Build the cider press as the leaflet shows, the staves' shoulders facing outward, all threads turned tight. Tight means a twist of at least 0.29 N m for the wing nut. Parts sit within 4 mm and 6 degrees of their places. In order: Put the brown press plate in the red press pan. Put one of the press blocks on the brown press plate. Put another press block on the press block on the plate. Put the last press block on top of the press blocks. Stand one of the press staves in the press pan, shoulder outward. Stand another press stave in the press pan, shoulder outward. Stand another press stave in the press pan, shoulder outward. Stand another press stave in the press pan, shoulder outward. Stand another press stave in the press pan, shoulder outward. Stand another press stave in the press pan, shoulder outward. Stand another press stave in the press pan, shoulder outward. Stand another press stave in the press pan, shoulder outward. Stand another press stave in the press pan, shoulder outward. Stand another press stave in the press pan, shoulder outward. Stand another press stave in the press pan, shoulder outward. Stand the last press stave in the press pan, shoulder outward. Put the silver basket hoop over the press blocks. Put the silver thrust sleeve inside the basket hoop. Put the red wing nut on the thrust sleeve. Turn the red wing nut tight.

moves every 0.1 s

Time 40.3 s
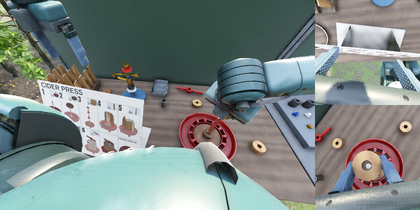C550 R558583307542583536565500424049e605515269 L437549331501600500593499462110e382529292 E522550

R500518500
R500524500
R500530500e497513508
R500533499
R500534500
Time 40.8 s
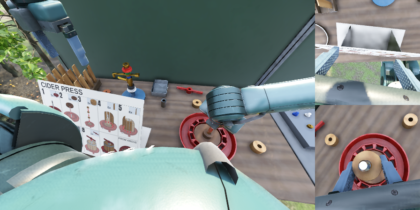C550 R558598307542583536565500424049e604522273 L437549331500600500593499462110e382529293 E522550

R500535500
R500535500
R500532500
R500527500e496514506
R500520500
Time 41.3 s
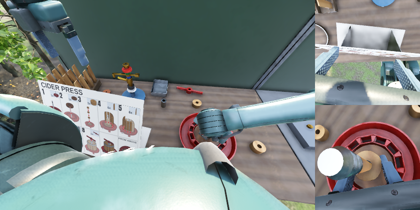C550 R558615307542583536565500424049e602534277 L437549331500600500593499462110e382529292 E522550

R500513500
R500508500
hold
hold
hold
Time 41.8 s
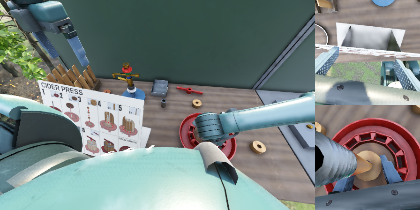C550 R558618307542583536565500424049e601536278 L437550331500600500593499462110e382529292 E522550

R500500500500500500517
hold
hold
R500500499
hold
